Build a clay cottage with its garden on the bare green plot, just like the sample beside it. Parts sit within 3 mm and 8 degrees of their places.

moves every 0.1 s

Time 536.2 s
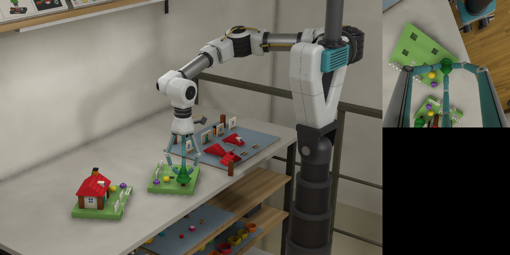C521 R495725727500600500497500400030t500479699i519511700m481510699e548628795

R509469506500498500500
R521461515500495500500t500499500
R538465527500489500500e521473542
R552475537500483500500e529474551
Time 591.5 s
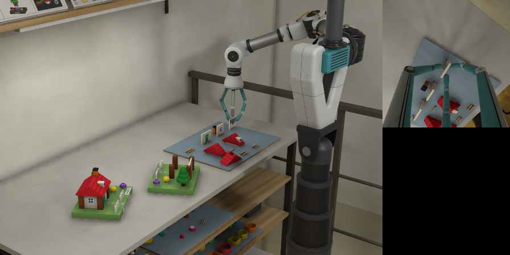C521 R548732870500600500580500440025t500481700i517510699m484510699e630625855

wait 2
Rt500503500i498499500m502498500
Rt500505500i496498500m504497500
Rt500505500i496498500
Rt500505500i496498500m504498500
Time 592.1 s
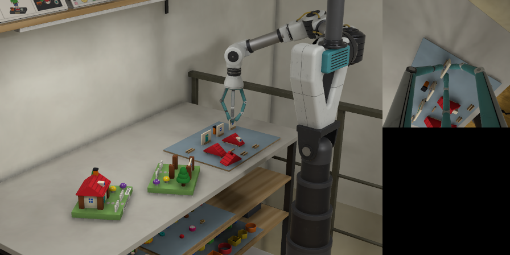C521 R548732870500600500580500440017t500485700i513508699m487508699e630625855

Rt500505500i496498500m504498500
Rt500505500i496498500m504498500
Rt500505500i496497500m504498500
Rt500500499i496497500m500499500
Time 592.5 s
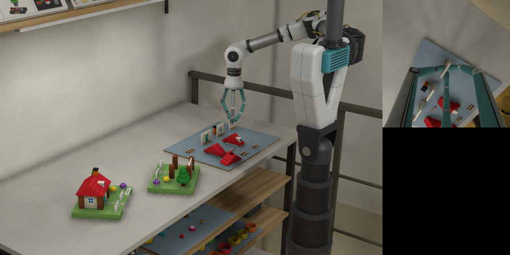C521 R548732870500600500580500440009t500490700i510506700m491506700e630625855

Ri495497500
Ri495496500
Rt500508498i496496498m506496498
Rt500514496i491493495m513492495
